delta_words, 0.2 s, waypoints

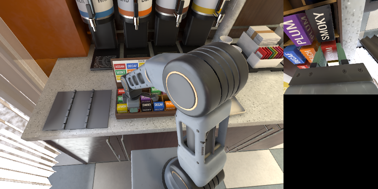R -40 579 361, -1 100 0, 7 0 -100, 32. Base. Head -4 53. Camera 646, 0 80 60, 100 0 0

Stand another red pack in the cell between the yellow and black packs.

R down 2 tipaway 0 open 15 B500500500
